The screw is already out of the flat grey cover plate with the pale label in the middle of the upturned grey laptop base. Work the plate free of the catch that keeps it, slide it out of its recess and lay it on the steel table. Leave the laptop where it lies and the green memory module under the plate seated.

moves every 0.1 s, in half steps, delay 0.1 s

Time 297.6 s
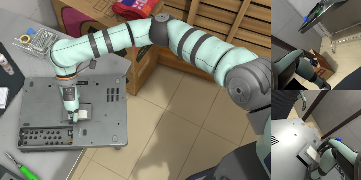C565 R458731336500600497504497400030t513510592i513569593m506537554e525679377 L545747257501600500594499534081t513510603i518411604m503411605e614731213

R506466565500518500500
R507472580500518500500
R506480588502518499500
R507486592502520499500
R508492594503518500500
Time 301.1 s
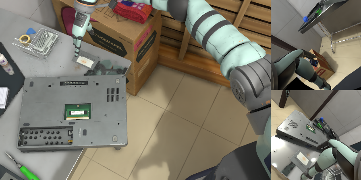C565 R462717392499600498455498411060t513490603i512589604m506537562e538669389 L546747257501600500594499534081t513510603i518411604m503411605e614731213

hold
hold
hold
hold
hold
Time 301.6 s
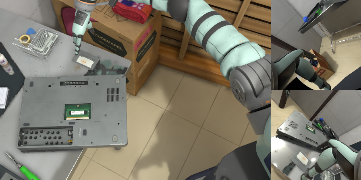C565 R462717392499600498455498411060t513490603i512589604m506537562e538669389 L546747257501600500594500534081t513510603i518411604m503411605e614731213

hold
hold
hold
hold
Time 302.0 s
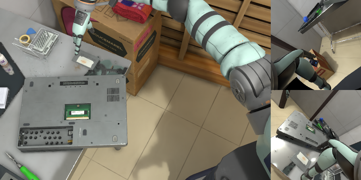C565 R462717392499600498455498411060t513490603i512589604m506537562e538669389 L546747257501600500594500534081t513510603i518411604m503411605e614731213

hold
hold
hold
hold
hold
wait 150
done
